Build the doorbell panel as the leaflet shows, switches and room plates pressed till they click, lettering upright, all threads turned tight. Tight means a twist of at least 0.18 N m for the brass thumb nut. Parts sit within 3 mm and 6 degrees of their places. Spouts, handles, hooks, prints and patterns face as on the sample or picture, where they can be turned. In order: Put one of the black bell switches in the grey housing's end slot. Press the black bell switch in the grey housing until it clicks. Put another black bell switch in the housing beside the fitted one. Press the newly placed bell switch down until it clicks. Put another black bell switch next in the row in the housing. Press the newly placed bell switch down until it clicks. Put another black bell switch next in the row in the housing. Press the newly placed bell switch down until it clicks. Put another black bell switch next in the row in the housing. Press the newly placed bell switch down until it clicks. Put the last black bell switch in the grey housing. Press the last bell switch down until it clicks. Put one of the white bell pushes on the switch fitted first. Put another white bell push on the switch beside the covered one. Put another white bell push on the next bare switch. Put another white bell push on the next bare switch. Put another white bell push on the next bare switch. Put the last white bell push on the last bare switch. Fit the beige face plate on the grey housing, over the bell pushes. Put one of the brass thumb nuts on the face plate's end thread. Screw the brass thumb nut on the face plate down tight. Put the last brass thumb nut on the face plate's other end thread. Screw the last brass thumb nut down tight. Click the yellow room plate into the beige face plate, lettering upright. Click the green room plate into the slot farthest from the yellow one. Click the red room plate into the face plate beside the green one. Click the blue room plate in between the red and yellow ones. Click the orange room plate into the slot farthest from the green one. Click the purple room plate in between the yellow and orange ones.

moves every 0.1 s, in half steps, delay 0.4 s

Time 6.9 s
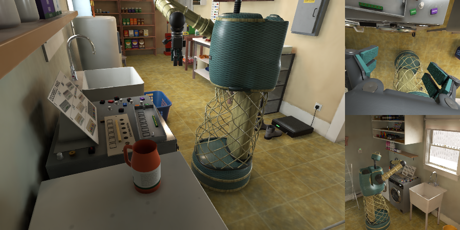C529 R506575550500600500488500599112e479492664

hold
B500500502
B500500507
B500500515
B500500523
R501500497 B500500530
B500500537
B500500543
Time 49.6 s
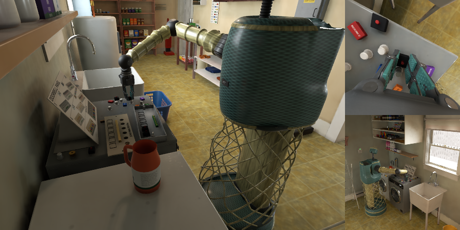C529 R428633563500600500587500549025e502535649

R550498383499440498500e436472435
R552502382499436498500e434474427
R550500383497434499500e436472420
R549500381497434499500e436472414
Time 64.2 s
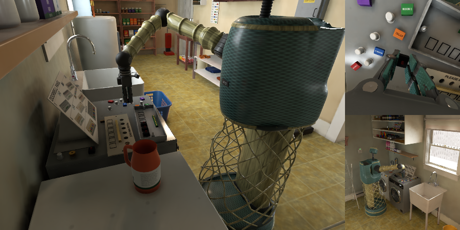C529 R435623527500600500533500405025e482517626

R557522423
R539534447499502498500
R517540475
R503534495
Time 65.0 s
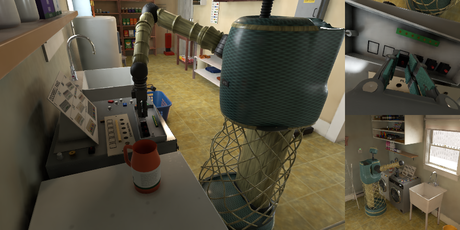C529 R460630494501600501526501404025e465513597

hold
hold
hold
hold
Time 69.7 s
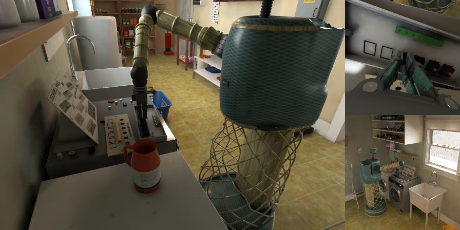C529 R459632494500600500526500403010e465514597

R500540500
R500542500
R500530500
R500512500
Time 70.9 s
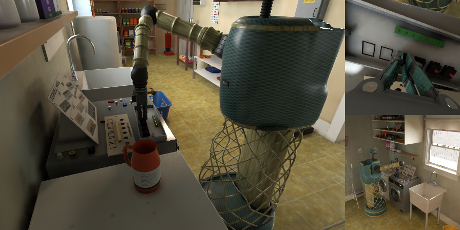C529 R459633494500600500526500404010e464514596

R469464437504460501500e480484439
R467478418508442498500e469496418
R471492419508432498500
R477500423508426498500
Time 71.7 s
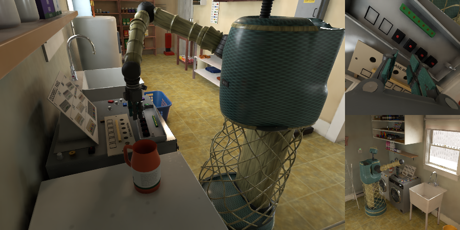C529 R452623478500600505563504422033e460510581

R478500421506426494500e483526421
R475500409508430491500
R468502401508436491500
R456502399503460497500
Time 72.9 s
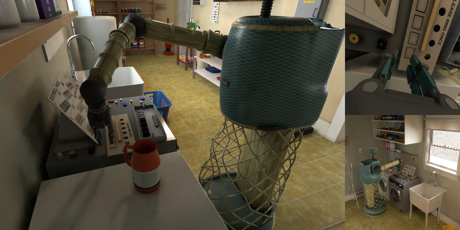C529 R427623426499599516596497527033e452524526

R497514503
R499506503
hold
R501500502
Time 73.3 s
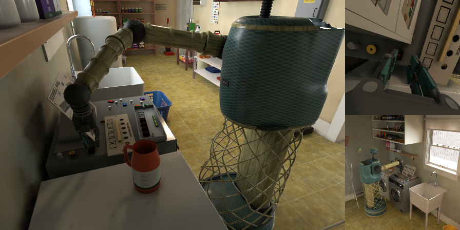C529 R414629427499599516596497527033e451531524

hold
R500500500
R499500498
hold
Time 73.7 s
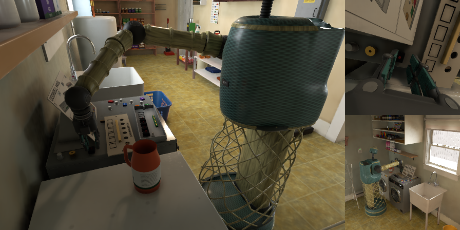C529 R413631428498599515596498527033e451531524

hold
hold
R494508500496502508500
R487520498494504515500
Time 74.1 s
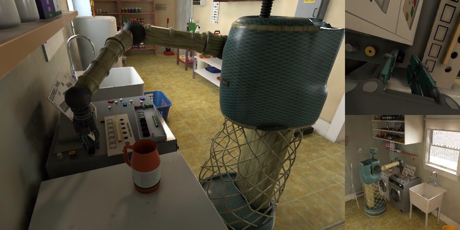C529 R413631427498599515596498527033e451531524

R491526499496502512500
R497526499
R500518500
hold
hold
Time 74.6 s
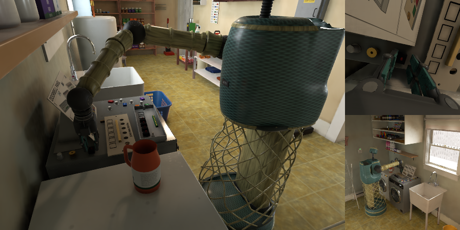C529 R412633427493599513597503525033e451531524

hold
R500500500500502500467
hold
hold
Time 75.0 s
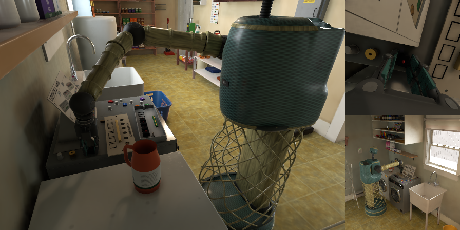C529 R411637427491599513597506525033e451533524

hold
hold
hold
R502490499
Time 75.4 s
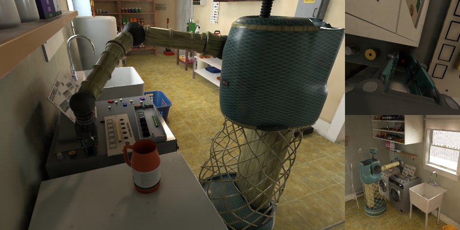C529 R411637427491599513597506525025e451533524

R502474499
R509456501500496500500
R522442503500492500500
R542444512499486498500
R564456523499478498500
R576472545499468496500
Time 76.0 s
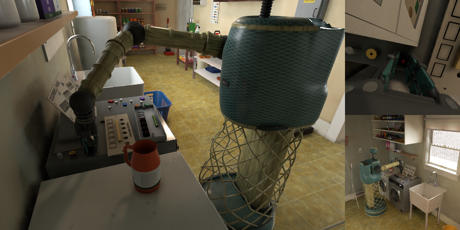C529 R412634427491599513597506525025e451531525

R577486567501456496500
R570496584500448494500
R561500596500440494500
R551500603499436496500
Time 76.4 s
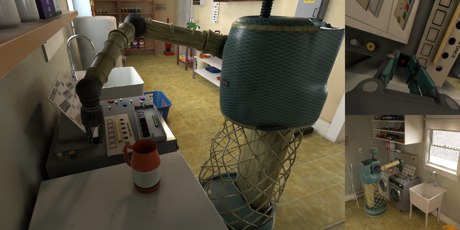C529 R420623430490599511593506535025e452522532

R544500608499434496500
R537500608501434497500e522506625
R534502609502434499500e528512625
R534500609500436500500
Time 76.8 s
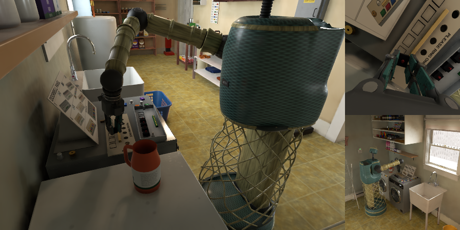C529 R436621447489599506574504568025e453517553

R534500609500438500500
R535500608501444502500
R539500607503452503500
R539510594503460503500
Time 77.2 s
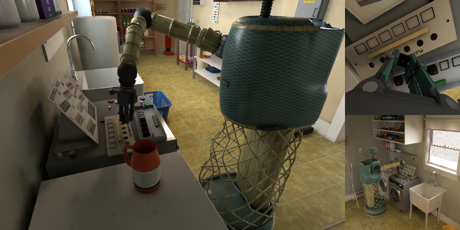C529 R445622471488599499532505595025e458518581

R533530574501470502500e543532579
R521542546502482499500e521536546
R510544518502492499500
R503534503
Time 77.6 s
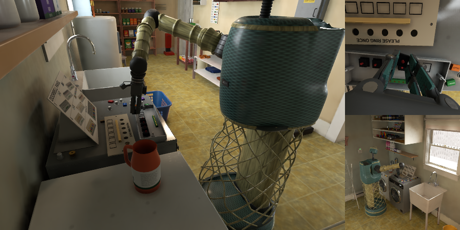C529 R453621495487599493489505599025e469520609

R500520500
R500506500
R500502500
hold
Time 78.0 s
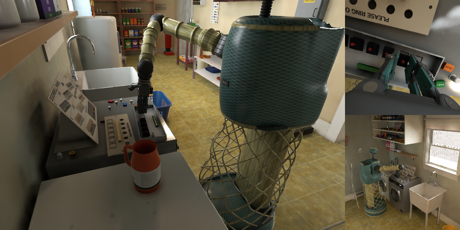C529 R458629505487599492473505596025e475526620

R499500498
hold
hold
hold
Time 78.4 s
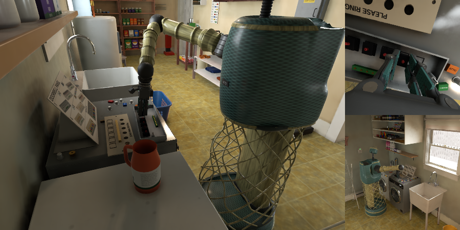C529 R458632506487599492474504596025e474527619

hold
R503504497
R503508497
R501512497
R502512499
R502516499
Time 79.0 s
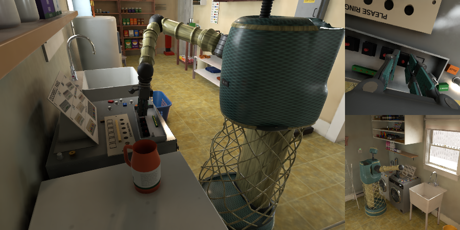C529 R458632505487599492474504596025e474527619

R502518499
R502522499
R500526500
R500516500
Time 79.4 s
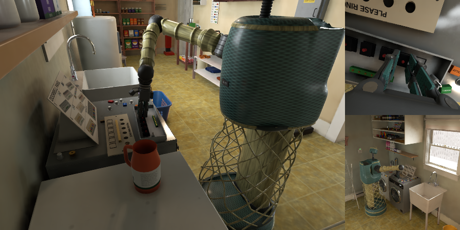C529 R458635505487599492474504596025e473528618

R500506500
R500504500
hold
hold
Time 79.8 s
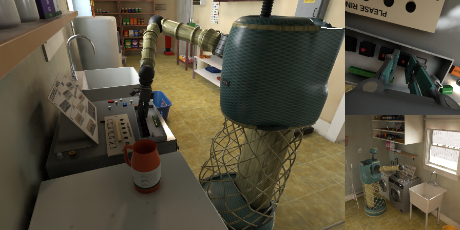C529 R458635505486599492474505596025e473528618

R502500499500502500510
R500496500501500497508
R496490499510500486500
R492484496517500475500e478480459
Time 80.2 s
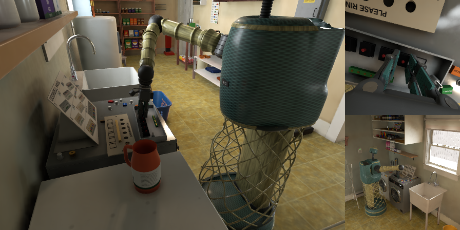C529 R458635505487599492474505596025e473528618

R496486493513500481500e484488470
R499488496504500492500
hold
hold
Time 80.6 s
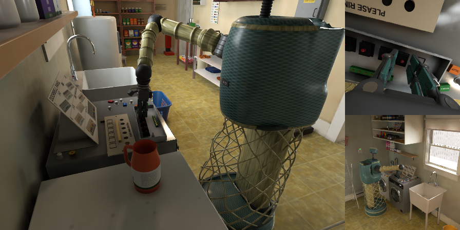C529 R457634505494600496474502597033e472526616

hold
hold
R502498499500500500477
hold
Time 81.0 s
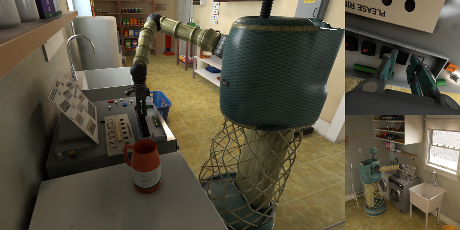C529 R457632505500600500474500597033e471525613

hold
hold
R500502500
R500504500
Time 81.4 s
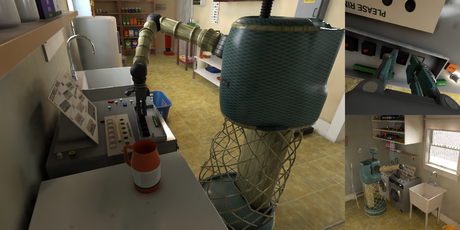C529 R457632505500600500474500597025e470525613

R499508498
R501516497
R502522499
R502528499
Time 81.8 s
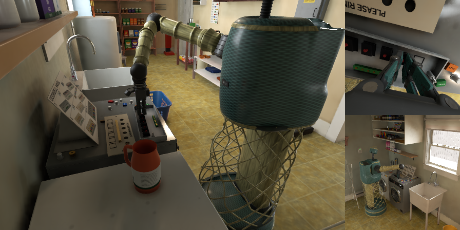C529 R457632505500600500474500597010e470525613

R502538499
R503540501
R503538501
R503522501
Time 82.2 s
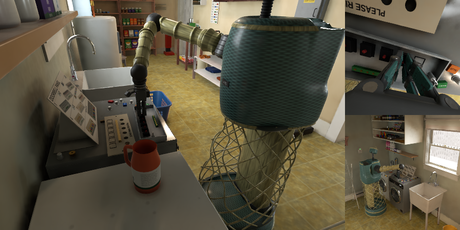C529 R457633505499600500474500597010e470525612

R502506499
R502502499
hold
hold
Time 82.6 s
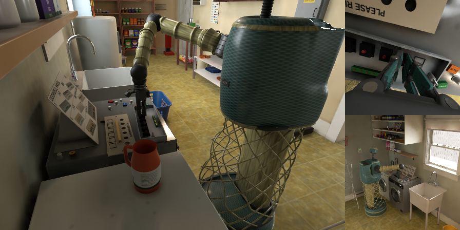C529 R457633505499600500474500597010e470525612

R503494501500500500523
R501486502
R498472501
R496462506500504500500
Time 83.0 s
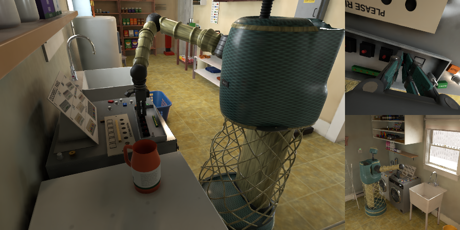C529 R457633505500600500474500597010e470525612

R476460529500518500500e526498540
R454464557498538501500e541506562
R438480575496558501500e547512567
R427494581496572501500
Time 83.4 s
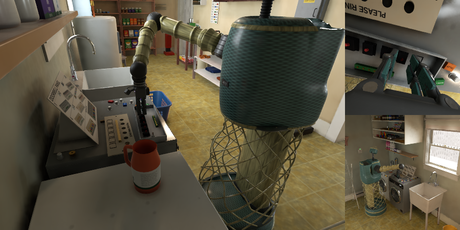C529 R457629505500600500475500597033e471524613

R428500570496576501500
R433500560494578500500
R436500555494578500500
R438500554496578499500
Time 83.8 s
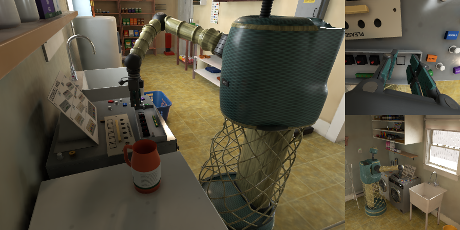C529 R444623520499600497516503599033e481525628

R436500548495578497500
R435500545493578498500
R432500543493578498500e508512510
R430498542493576498500e501512504
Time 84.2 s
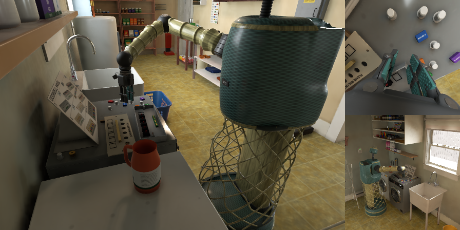C529 R431623531498600494563506578033e486528634

R423500540492576496500
R418500539492576494500
R406500539492574494500
R395500539494568496500
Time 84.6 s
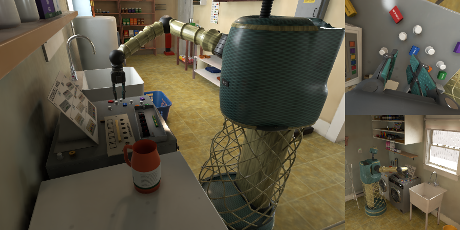C529 R416623542496599490596507529033e489530637

R386502531497550497500
R382502520497528499500
R380504506500518500500
R381506491501514502500
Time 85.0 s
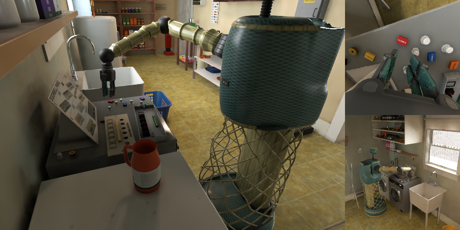C529 R396623551495599486596501472033e486530634

R388508472501514502500
R397510456503518501500
R409510441503520503500
R423510433501516504500
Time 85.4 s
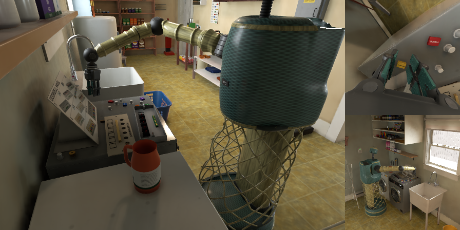C529 R370624555495599486587498451033e474531621

R442502431501500504500
R457500434501482504500
R478510452501468504500
R493520473499464503500
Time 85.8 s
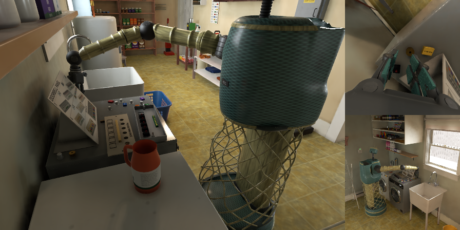C529 R348626545493599487579498439033e460536599

R501518491499476503500
R501512497
R501506497
hold
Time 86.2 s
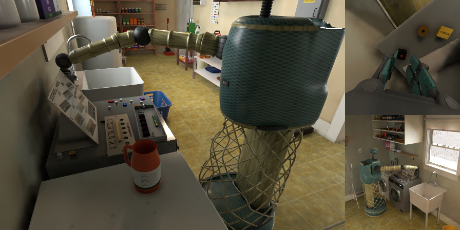C529 R340628534494599487587499451033e453542582

hold
hold
R501498502
hold
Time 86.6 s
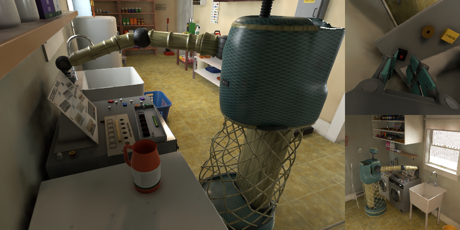C529 R340631533494599486591500458033e453544581

R502498499
R501498497
hold
hold
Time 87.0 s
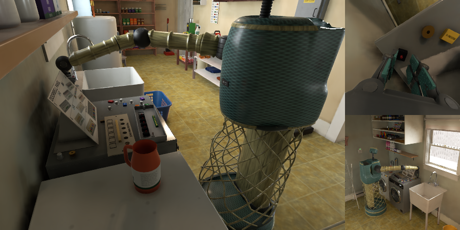C529 R340631533494599486591500458033e453544581

R499508503506502498500
R497516505509506495500
R497522503
R498524501504502499500
R501518502
R502510499
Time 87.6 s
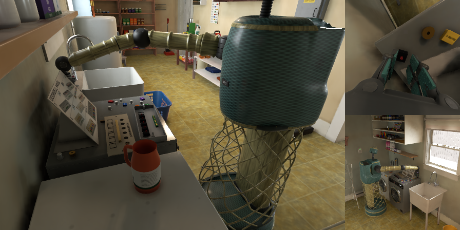C529 R340632534495599488590500457033e453545580

hold
R502500499
hold
hold
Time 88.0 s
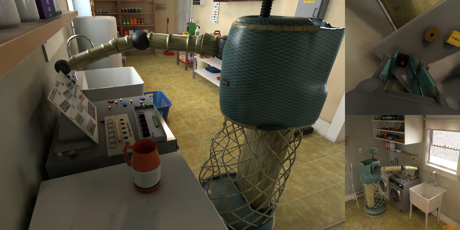C529 R339636535496599490589499455033e451548576

hold
hold
hold
R501496497
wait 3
R502500499500500500467
